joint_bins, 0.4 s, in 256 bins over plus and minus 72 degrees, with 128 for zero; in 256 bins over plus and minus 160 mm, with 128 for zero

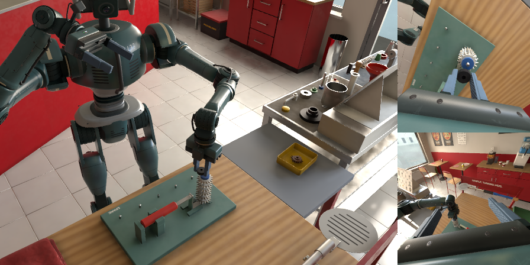R joints 90 40 -35 120 -104 82 26, 438 -87 587, 70 62 -37, 70 -70 14, 110. L joints 79 26 -78 77 -100 94 167, 542 130 191, 0 -2 -100, 89 46 -1, 29. Torso joints 452. Base. Camera 1228 -327 977, -67 43 -61, 50 86 5

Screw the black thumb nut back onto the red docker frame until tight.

128 128 128 128 128 128 128 255 128 127 128 126 128 127 126 56 128 128 128 128
